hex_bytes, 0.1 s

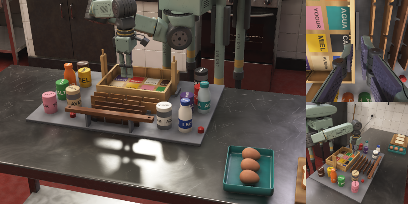R -115 722 1605, 0 100 0, -30 0 -95, 12. Base. Camera 1738, -1 47 88, 100 3 0

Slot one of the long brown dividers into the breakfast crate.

7FD87789980D801809E65800800800
